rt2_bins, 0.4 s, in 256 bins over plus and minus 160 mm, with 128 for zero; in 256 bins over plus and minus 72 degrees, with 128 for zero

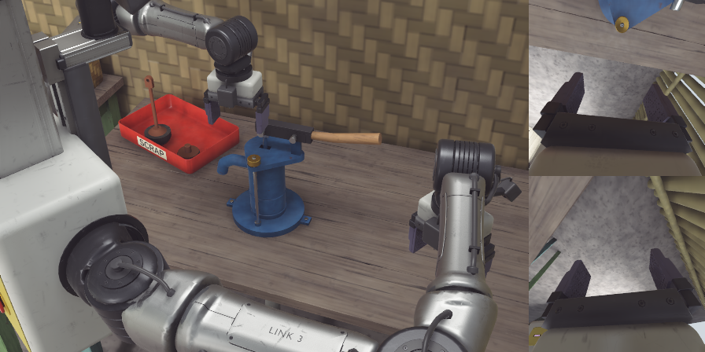R 461 -401 357, 0 0 -100, 0 -100 0, 94. L 455 119 354, 1 1 -100, 50 -87 0, 94. Base. Camera -169 -809 1083, 47 63 -62, 79 -62 -4

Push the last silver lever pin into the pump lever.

1 128 128 128 128 128 128 0 128 128 128 128 128 128 1 128 128 128
